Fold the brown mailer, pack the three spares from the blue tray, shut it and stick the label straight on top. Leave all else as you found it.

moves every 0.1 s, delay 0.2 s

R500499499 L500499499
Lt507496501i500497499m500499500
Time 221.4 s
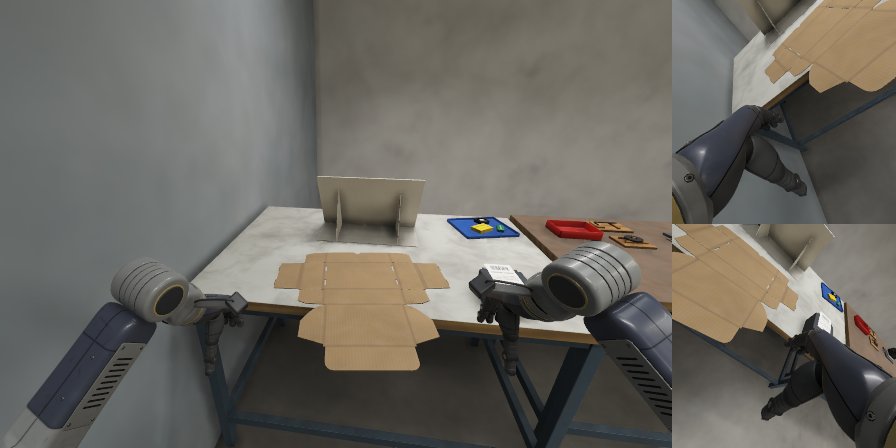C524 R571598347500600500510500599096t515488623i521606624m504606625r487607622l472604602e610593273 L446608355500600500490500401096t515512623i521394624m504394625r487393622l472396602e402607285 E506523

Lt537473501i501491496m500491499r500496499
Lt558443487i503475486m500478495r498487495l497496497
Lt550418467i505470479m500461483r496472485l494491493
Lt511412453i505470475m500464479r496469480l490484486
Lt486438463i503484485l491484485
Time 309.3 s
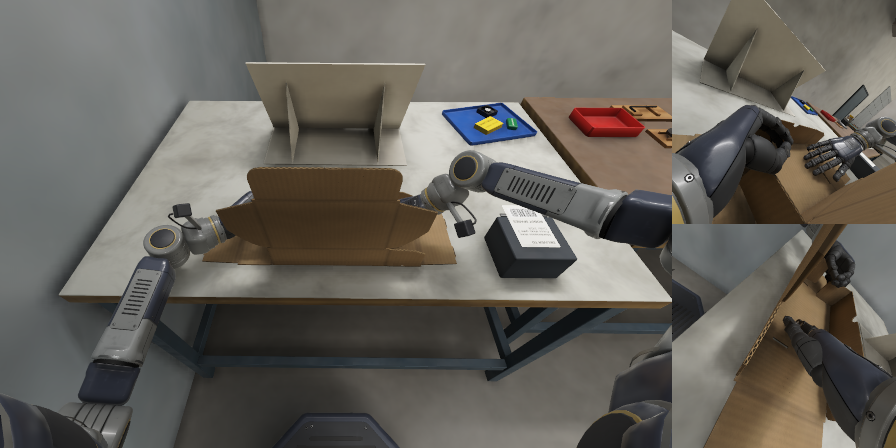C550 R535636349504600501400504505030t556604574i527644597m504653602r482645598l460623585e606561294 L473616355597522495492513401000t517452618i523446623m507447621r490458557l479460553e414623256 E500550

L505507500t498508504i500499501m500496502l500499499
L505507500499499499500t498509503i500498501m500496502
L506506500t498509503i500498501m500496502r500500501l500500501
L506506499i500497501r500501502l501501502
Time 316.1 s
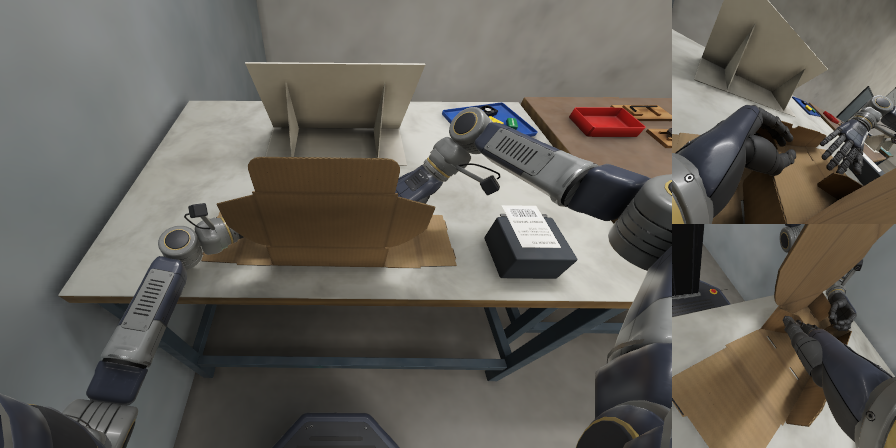C550 R538624354497600501407498464029t556604574i527642599m504653602r483645598l460623585e597562302 L479616356597522498495513401012t518466624i524439626m508439625r490459565l479460558e415623256 E500550

R513482496498517495500
R513483499498517495500i500503496
R513485502498516495500e507482491
R513488505498515495500e503481494
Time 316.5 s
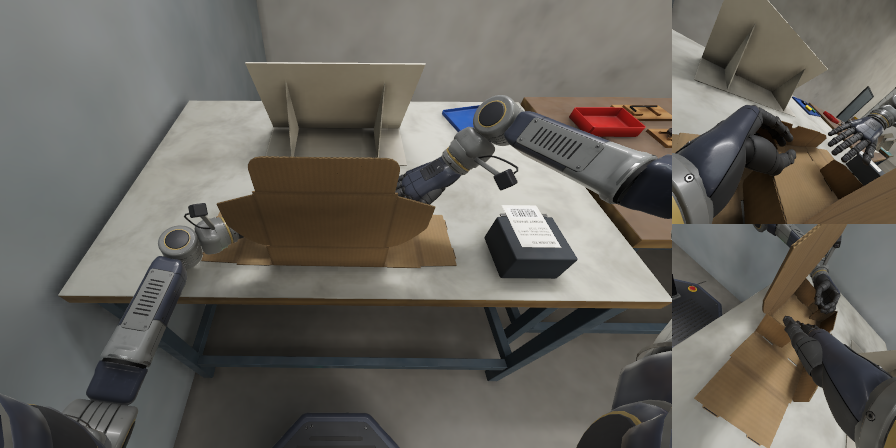C550 R544616353504600499401504490029t556604574i527642599m504653602r483645598l460623585e605553295 L479616356597522498495513401012t518466624i524439626m508439625r490459565l479460558e415623256 E500550

R513489508497515495500
R512491510496515495500
R512492512495515495500
R512492512495515494500
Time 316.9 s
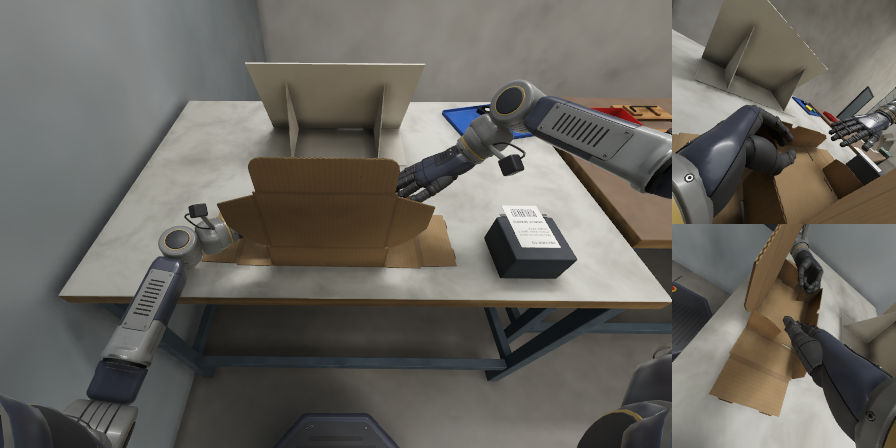C550 R550611355511599492402512514029t556604574i527642599m504653602r483645598l460623585e607546292 L479617356597522498495513401012t518466624i524439626m508439625r490459565l479460558e415623256 E500550

R512493512495515494500
R512495516495514495500e487491510
R512500520494512496500
R510508522495509496500
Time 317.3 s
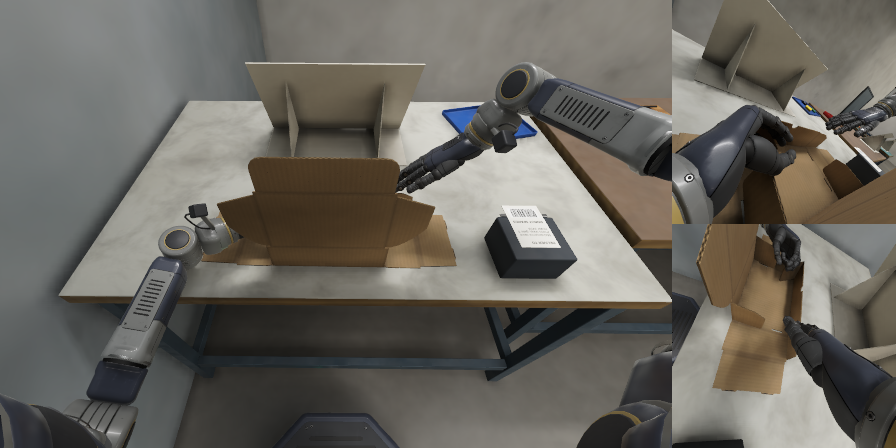C550 R556608361516597481409522534029t556604574i527642599m504653602r483645598l460623585e604542294 L479617356597522498495513401012t518466624i524439626m508439625r490459565l479460558e415623256 E500550

R507515521496505497500
R503511513498502499500
R501504504
hold
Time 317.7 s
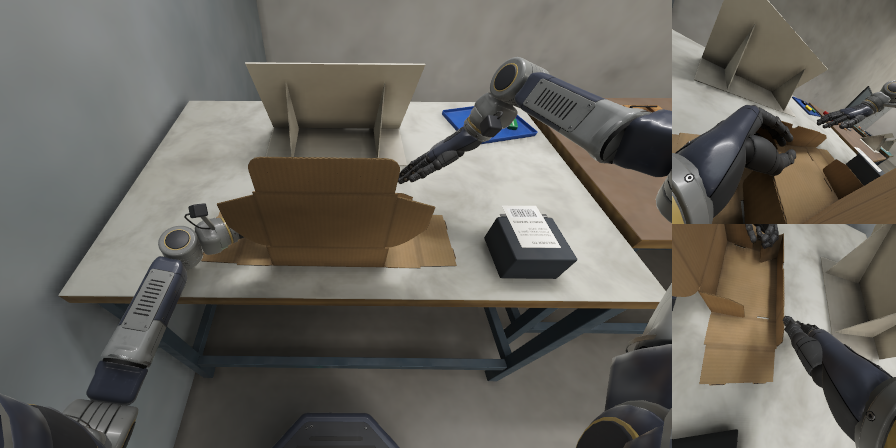C550 R560611369517594472414528543029t556604574i527642599m504653602r483645598l460623585e596544301 L479617356597522498495513401012t518466624i524439626m508439625r490459565l479460558e415623256 E500550

hold
hold
hold
R499499500
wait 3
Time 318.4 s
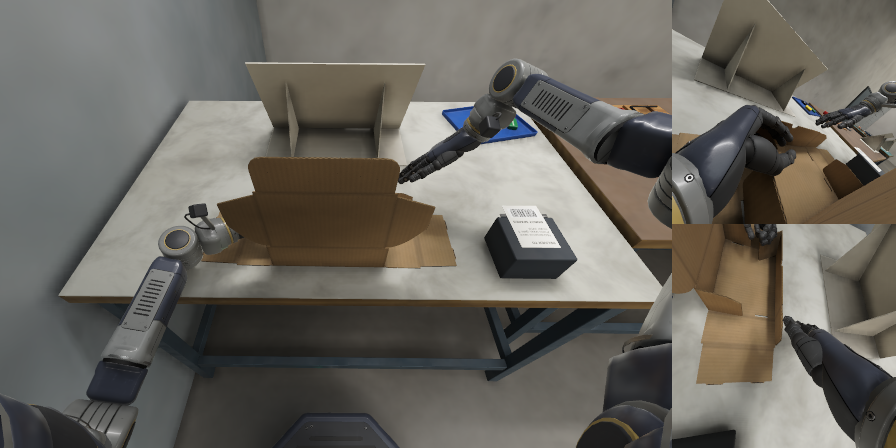C550 R561612370517595473414528543029t556604574i527642599m504653602r483645598l460623585e595545302 L479617356597522498495513401012t518466624i524439626m508439625r490459565l479460558e415623256 E500550

R498511497
R499521493
R505519485500500501500e513504491
R510511478501500502500
R509507474502500502500
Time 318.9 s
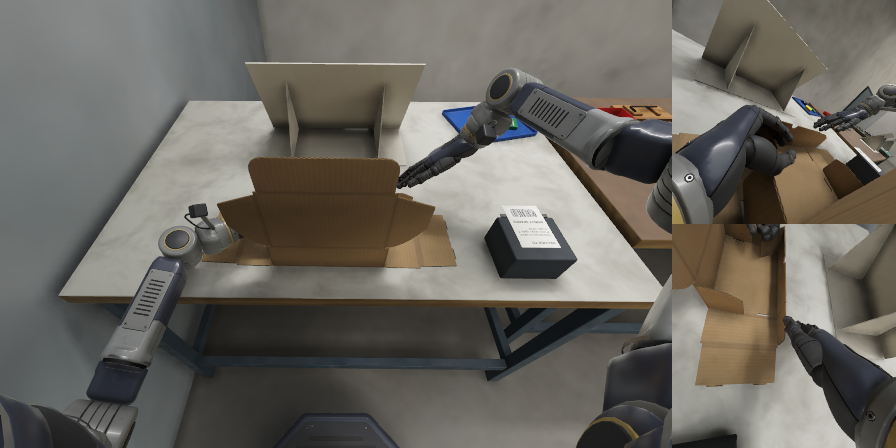C550 R560616368517595472414528543029t556604574i527642599m504653602r483645598l460623585e596548302 L479617356597522498495513401012t518466624i524439626m508439625r490459565l479460558e415623256 E500550

R503507473501500502500i500501499
R496506474500499501500i501501498e514497485
R491505476499497501500i501501498e509496489
R485503479498494500500i502501498e503496495
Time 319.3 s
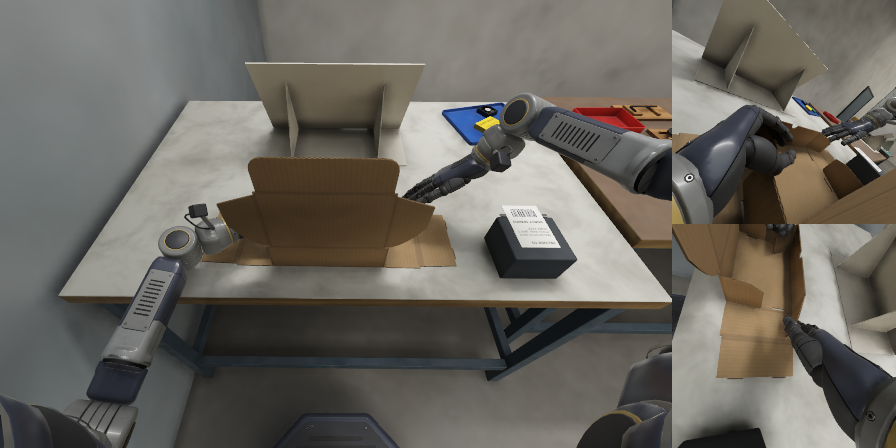C550 R563621358515596474414525544029t556604574i526643598m504653602r483645598l460623585e606547293 L479617356597522498495513401012t518466624i524439626m508439625r490459565l479460558e415623256 E500550

R482502484498492499500i502502496
R483501491496491499500i503502495
R487499498494492499500i503503495
R488499501494492499500i503502495
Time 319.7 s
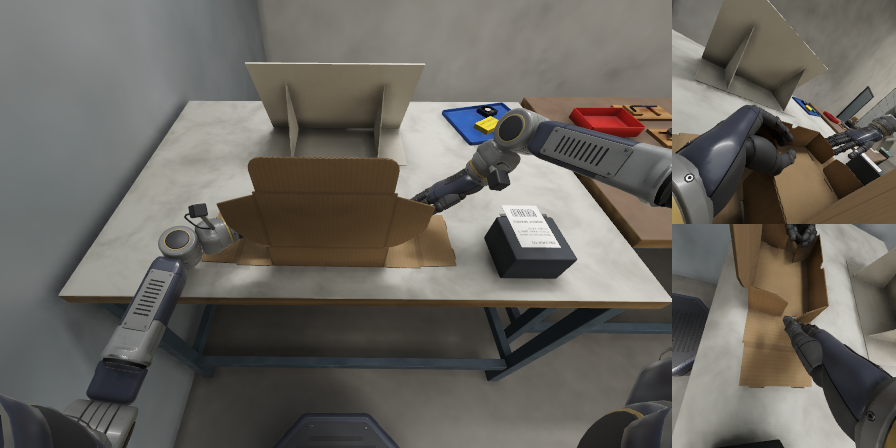C550 R558622349517595474411526537028t556604574i525641600m504653602r483645598l460623585e608545291 L479616356597522498495513401012t518466624i524439626m508439625r490459565l479460558e415623256 E500550

R487499501495492499500i503502496
R483500501495493500500i503503496
R479502502496495500500i501501500m501500501e481505517
R473504501503497497500i500502499m502501499e486495510
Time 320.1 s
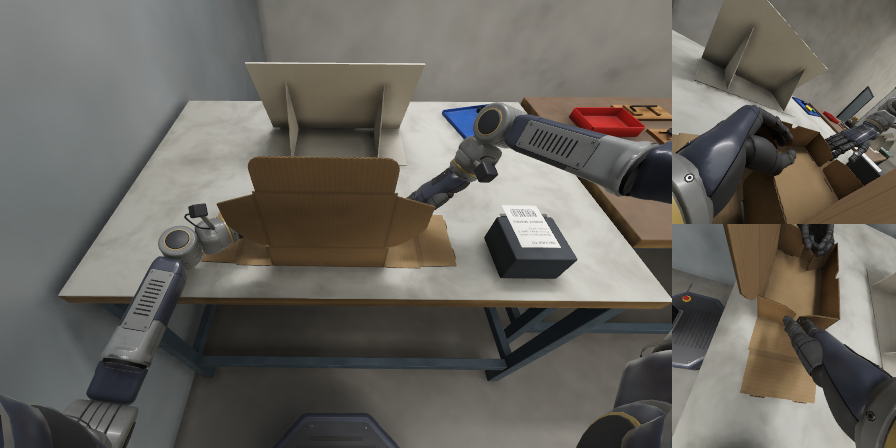C550 R553622349521592468407530523029t556604574i527643595m503652602r483645598l460623585e602547297 L479616356597522498495513401012t518466624i524439626m508438626r490459565l479460558e415623256 E500550

R472505498511499495500i499501500m502503497e494488503 Li500507499m498507499
R480507497514500499500m502503496e505492495 Lt498501500
R485511497514500504500t499501500m501504496e512502491
R487513499513500507500m501504496e513505490 Li499495500m499499499
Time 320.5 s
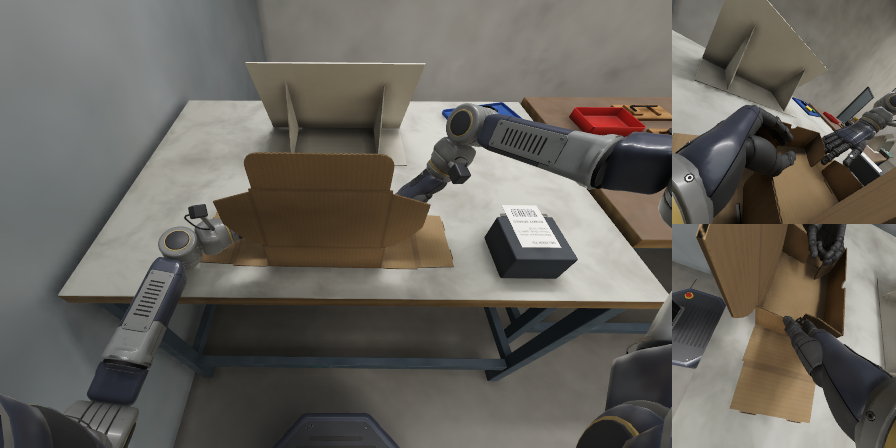C550 R544623349527593473408532521028t556604574i528644595m504650605r483643599l460623585e597545300 L479617356598522499495514401013t517468624i524440626m508438626r490459565l479460558e415623255 E500550

R486513500513500508500i499500501m500503497r499504496e512508491
R481513503514500507500m499501499r498504495
R479509504513501506500t501500500m499499501r499501498 Li500504500m498505500
R489491497507501504500i500500499r500499500 Lt499501500i500507500m498506500
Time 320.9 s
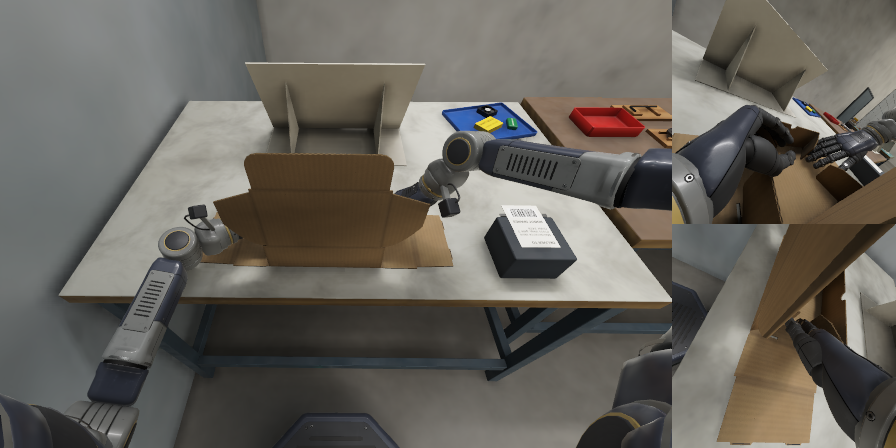C550 R538629349519598492406520526030t555604574i527644596m506655601r483644598l460621587e602546297 L478617356598522499496514401012t517467624i523441625m508439625r490459565l479460558e415623256 E500550

R503473490502499503500i500501498l499501498e512486485 Lt499500500m498507500r500500499
R520469491499496505500i500500499l499501498 Lt499501500l500500499
R533473495497494507500 Lm498505499
R539477499497494507500i500499501r500501500e520512477
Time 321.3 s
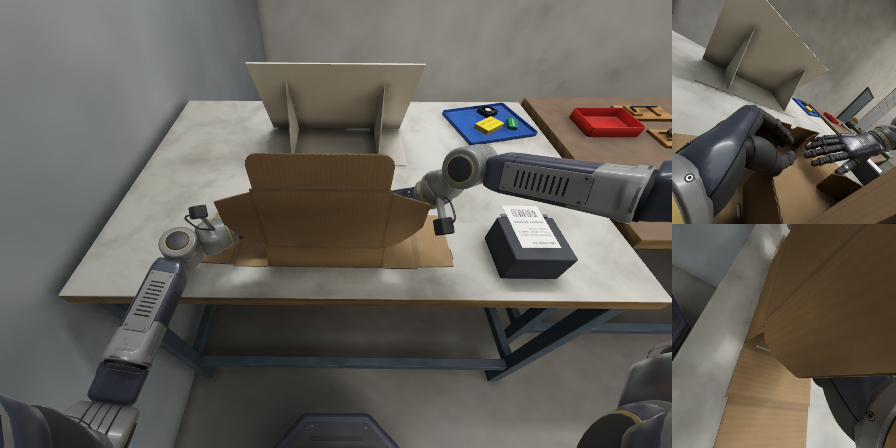C550 R533626348512599504405510528029t555604574i527644596m505654602r482644597l461622586e606545293 L479617356598522499496514401009t517467624i523445625m508440626r490459565l479460558e416623255 E500550

R540480500497494505500e515506480
R541485501497494500500l500500501e509503487 Lt499501500l500500501
R542490502497495496500e504497493 Li500499500
R542493503498496493500e501493497 Lt499502500
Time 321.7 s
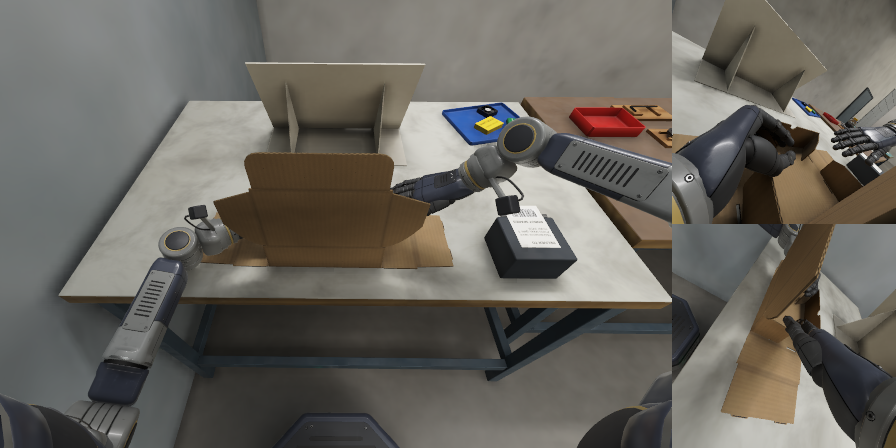C550 R548615347502600502402502519029t556604574i527643596m505654602r482645597l460623584e615548282 L478617356598522499496514401009t516467624i523446625m508440626r490459564l479460557e415624256 E500550

R542494504498496491500l500500499e500492497 Lr500500501
R542494504498496491500l500501498e498492501
R542496504499496491500l500500499e498492501
R541503505499496489500l500500501e496494505
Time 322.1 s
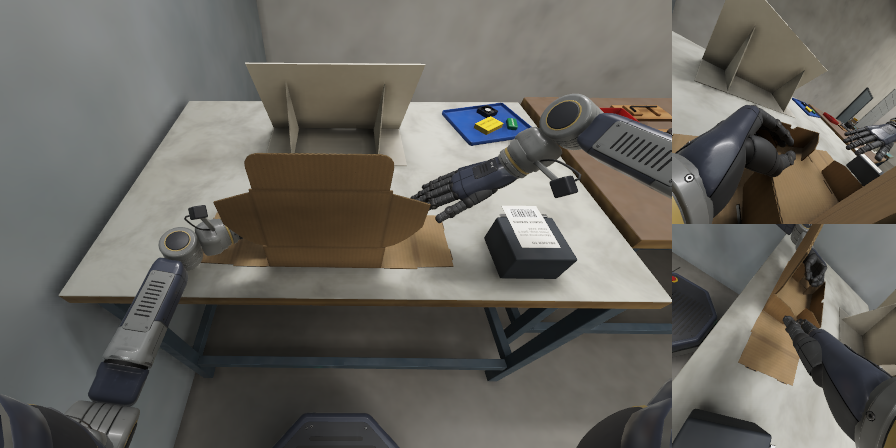C550 R568611349511599499401511512029t556604574i527643596m505654602r482645597l460623585e616546279 L478617356598522499496514401010t517467624i523446625m508440626r490459564l478460558e415624256 E500550

R539509505499496487500e495496507
R537514506499495485500e494499509
R534516506499495485500l500500499e493500511
R520511504499497491500l500501498e495500507
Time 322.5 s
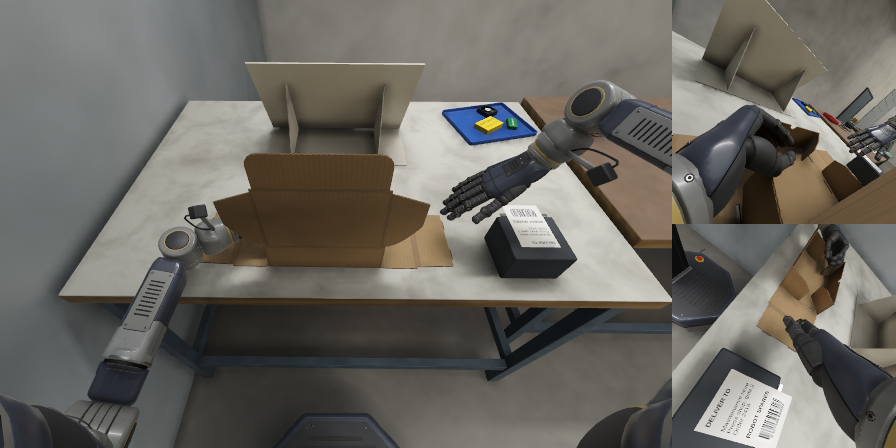C550 R587612351526596499404527506029t556604574i527643596m505654602r482645597l460624585e615544280 L478616356598522499496514401010t517468624i523445625m508440626r490459565l478460558e415623256 E500550

R506503501500499497500l500500499
Rl500500501
hold
R498501499500500499500
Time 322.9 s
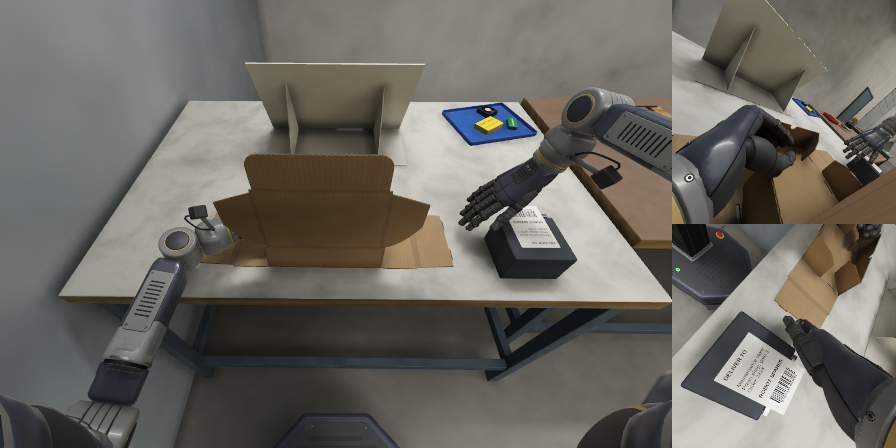C550 R597617352539592499408539501029t556604574i527643596m505654602r482645597l460624584e613544283 L478617356598522499496514401010t517468624i523445625m508440626r490459565l478460558e415623255 E500550

R495506497500500497500l500500499
R492512496500501494500l500501498
R491515495500501493500l500500499
R490514495500501494500l500499501
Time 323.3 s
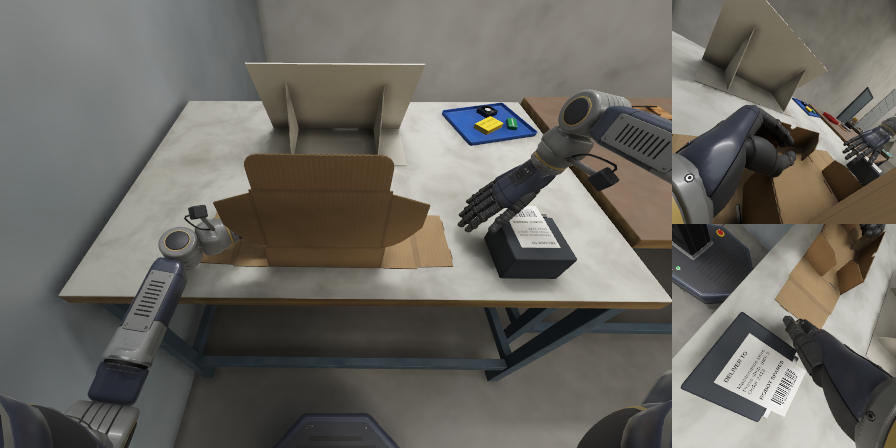C550 R596619352543590499410543501029t556604574i527643596m505654602r482645597l460623585e613544284 L478617356598522499496514401010t517468624i523445625m508440626r490459565l478460558e415623256 E500550

R489508497
R488502499500500499500
R490500500
R492500500e497497503
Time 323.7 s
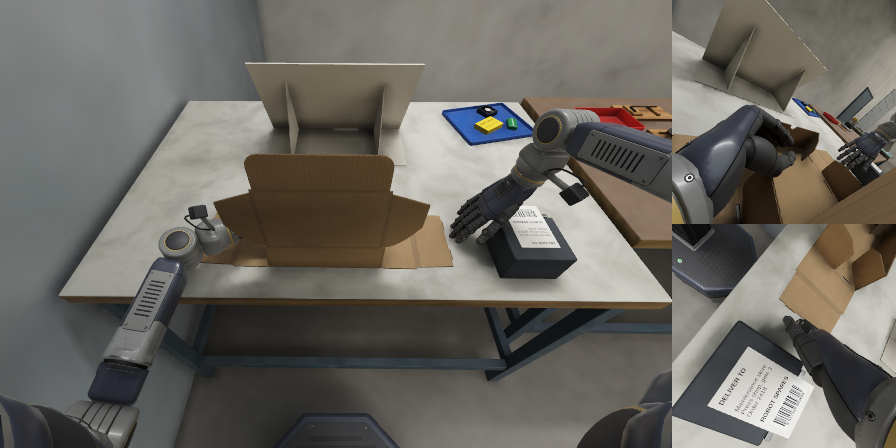C550 R593623350549587498413549502029t556604574i527643596m505654602r482645597l460623585e612544285 L478617356598522499496514401010t517468624i523445625m508440626r490459565l478460558e415623256 E500550

R495500500m499500500
R496500499
Rm499503497
Rm499504496
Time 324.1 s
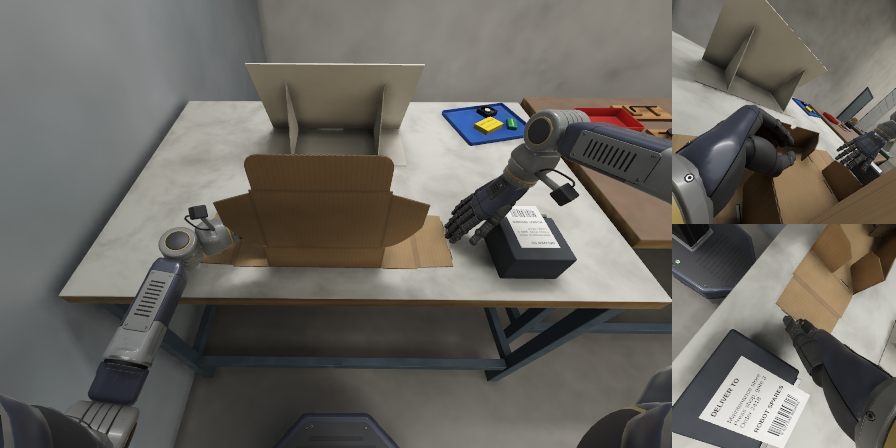C550 R590624351549587499413549502028t556604574i527643596m505651604r482645597l460622585e611543286 L478617356598522499496514401010t517468624i523445625m508440626r490459565l478460558e415623256 E500550

hold
R497501500m499503496
hold
R499501500500500502500m499504495
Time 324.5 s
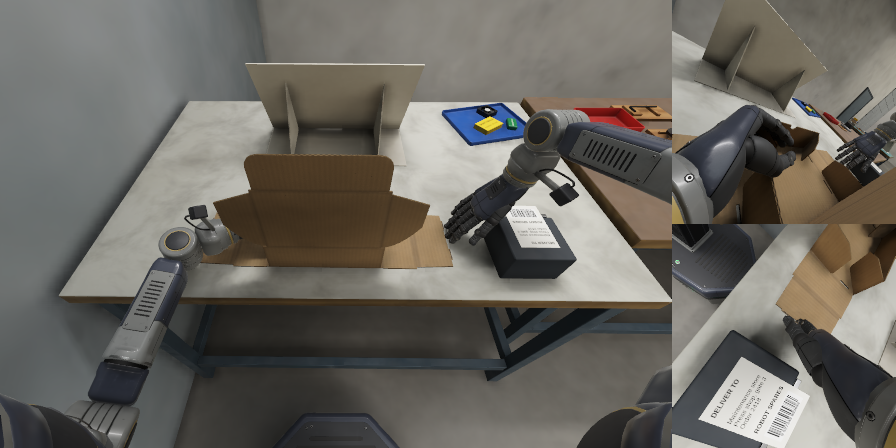C550 R589623350549587498413549502028t556604574i527643596m504651606r482645597l460622585e611543286 L478617356598522499496514401010t517468624i523445625m508440626r490459565l478460558e415623256 E500550

R501501500500500505500m499505493
R501502500500500509500m499506492
R501503500501500513500m499507491
R501505500501500516500
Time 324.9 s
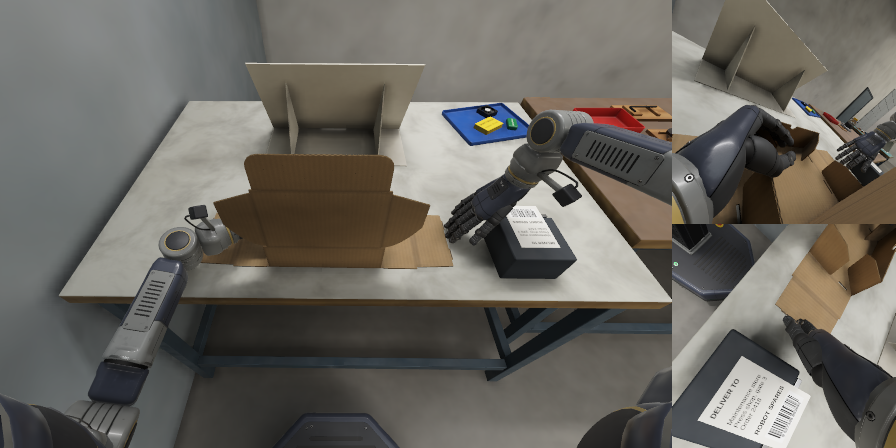C550 R590624350546589499411546502028t556604574i527643596m504650605r482645597l460622585e612545285 L478617356598522499496514401010t517468624i523445625m508440626r490459565l478460558e415623256 E500550

R499506500501500518500m499508491e507522492
R497507500500500518500m499509490e504522495
R494506500500500517500e502523497
R492504500500500515500m499510488e501521497
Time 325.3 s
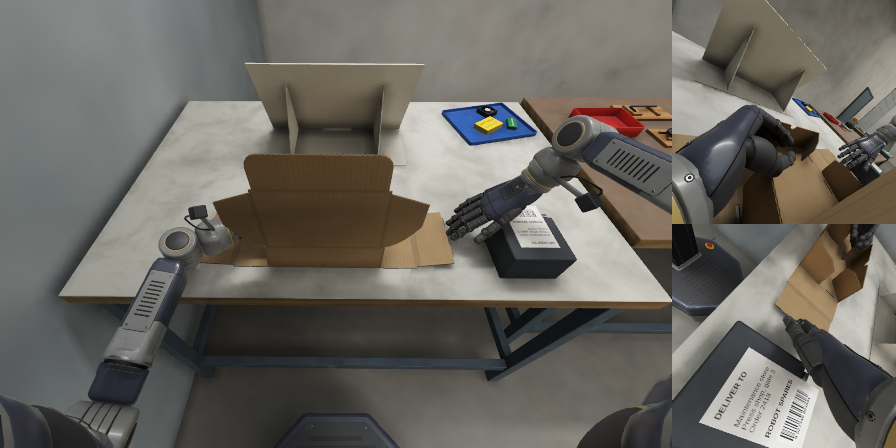C550 R590627350525597499403525502027t556604574i527643596m505649605r482645597l460622585e616553281 L478617356598522499496514401010t517468624i523445625m508440626r490459565l478460558e415624256 E500550

R492502500501500513500m499505494e500517500 Li500494500m499498499
R492501500501500513500m500497504e500515498 Li501500500m499504499
R488500500500500513500m501495506e498515500
R481496500500500512500m501496505e498513501 Li500498500m499502499
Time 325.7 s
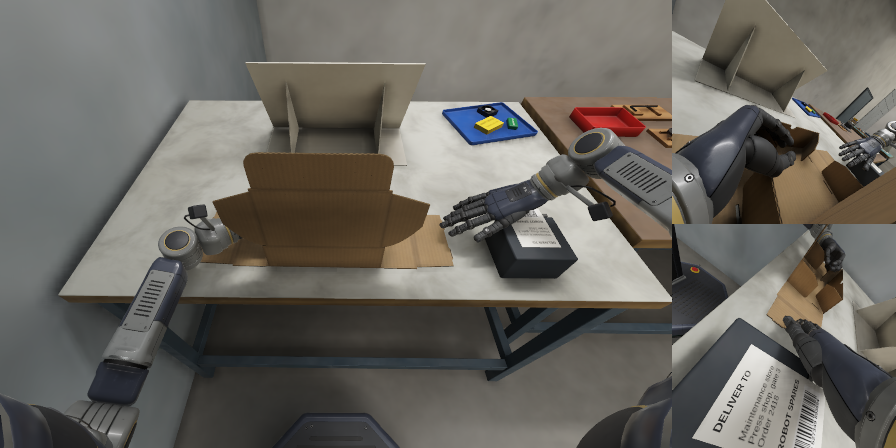C550 R588629350502600500400502502032t556604574i527643596m504658595r482645597l460622585e617561280 L479617356598522499495514401010t517468624i523444625m508440626r490459565l478460558e415623256 E500550

R475490501500500511500e498508501 Li500502500m498504499
R470487500500500511500e499507499 L501507498499500498500
R468486500500500510500e499505500 L501507499501500498500
R470487500500500507500 L501507500501500498500
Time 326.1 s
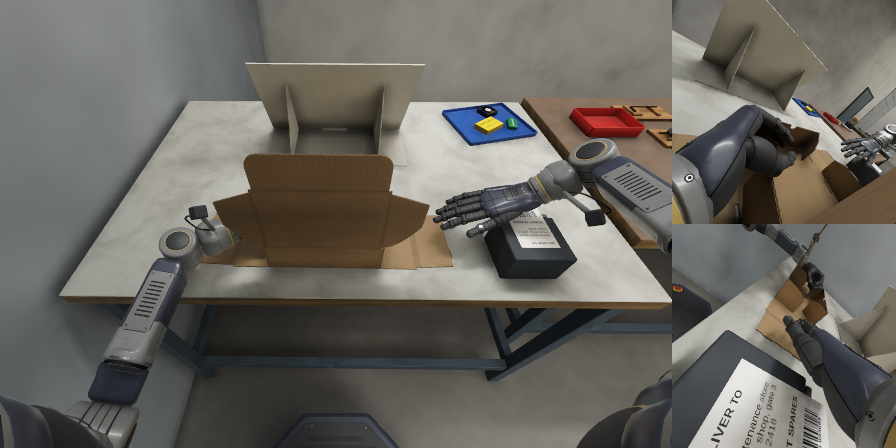C550 R579627351484599500401484502029t556604574i527643596m504654601r482645597l460622585e616567280 L478617356598522499496514401011t517468624i524443625m508441625r490459565l478460558e415624256 E500550

R472488500501500505500 L501507499501500498500
R474489500500500505500 L501506499501500498500
R477491501500500504500 L501506499501500498500
R486495500e499498502 L501506499
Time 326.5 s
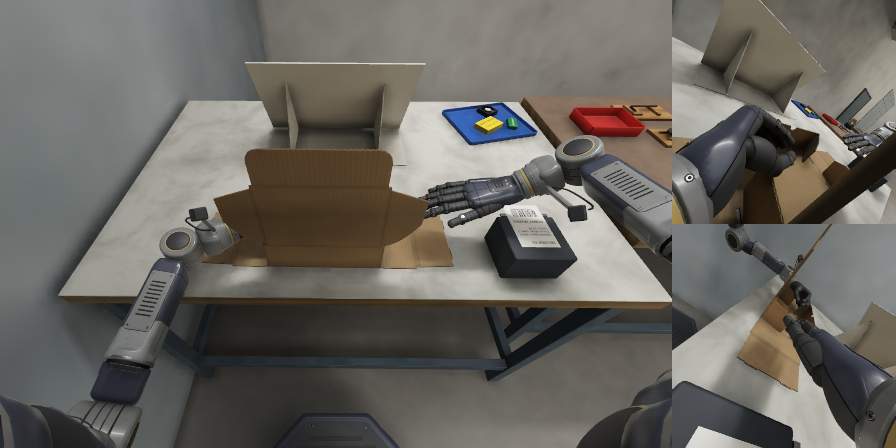C550 R564620351471596500404471502029t556604574i527643596m505653602r482645597l460622585e616568280 L479617357598522500496518402008t517468624i524446625m507443625r490459565l478460558e416624256 E500550

R495498499500500501500
L501506499
hold
hold
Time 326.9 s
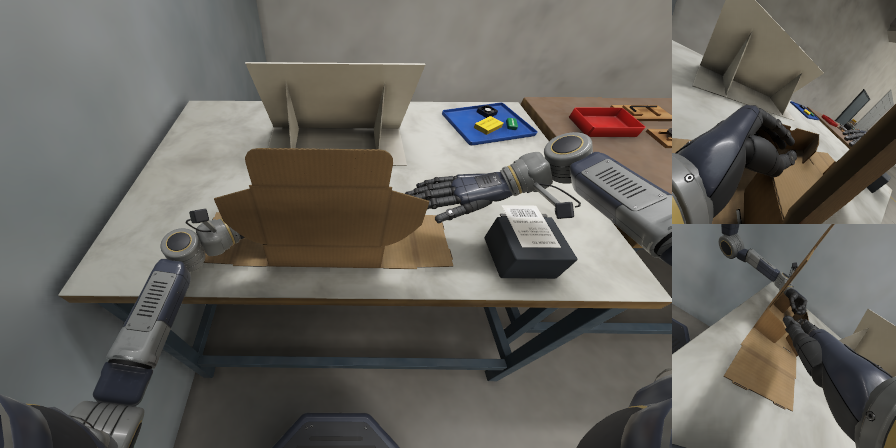C550 R559618351469595500405469502029t556604574i527643596m505653602r482645597l460622585e616568281 L479617357598522500496520402008t518468624i524446625m507443625r491459565l478460558e417624256 E500550

R513498500500500493500
R527495499500500485500
R532493498500500482500e504471498
R531494498499500482500e502471500
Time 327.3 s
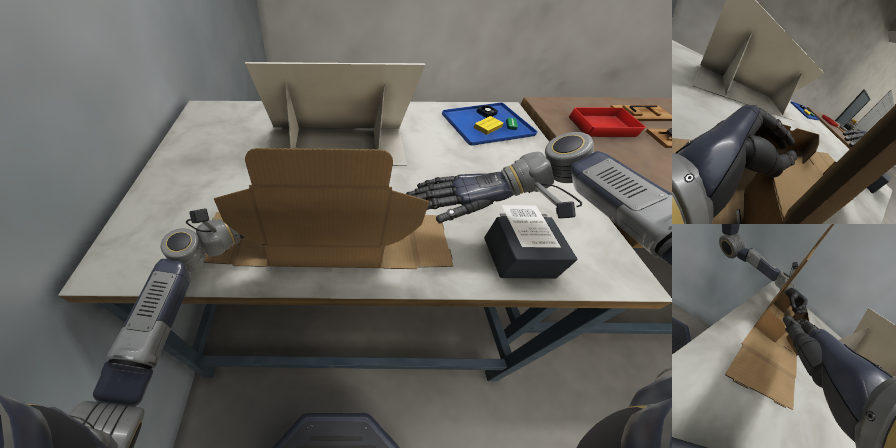C550 R562618351472596500404472502029t556604574i527643596m505653602r482645597l460622585e616567280 L479617357598522500496520402008t518468624i524446625m507443625r491460565l478460558e417624256 E500550

R531495498499500482500e500475500 L501506499500501499500
R530495498500500481500e499475501
R526497498500500482500e498478501
R522499499499500482500e496480502 L500506498499500498500
